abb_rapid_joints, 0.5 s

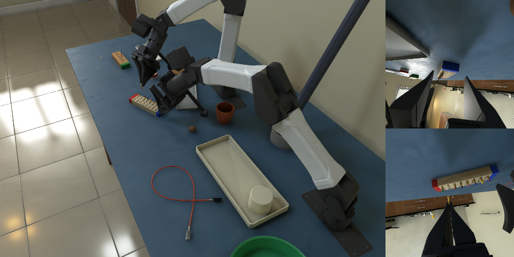R joints -36 -5 129 30 45 -54, 364 -402 873, 67 40 -63, -49 87 3, 3. L joints 68 55 52 29 101 10, 321 -270 843, 44 -56 -70, 80 60 2, 65. Camera 567 536 1530, -29 -67 -69, -92 40 0
T_ROB_R: MoveAbsJ [-35.9,-5.0,128.9,30.3,44.6,-53.8], vmax, fine, tool0;
T_ROB_R: g_MoveTo 3.0;
T_ROB_L: MoveAbsJ [67.8,54.7,51.7,29.1,101.2,9.8], vmax, fine, tool0;
T_ROB_L: g_MoveTo 65.2;

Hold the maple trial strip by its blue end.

T_ROB_R: MoveAbsJ [-35.9,-4.9,130.4,27.5,44.0,-53.1], vmax, fine, tool0;
T_ROB_R: g_MoveTo 0.0;
T_ROB_L: MoveAbsJ [67.8,55.2,51.5,28.9,100.9,9.4], vmax, fine, tool0;
T_ROB_L: g_MoveTo 62.2;
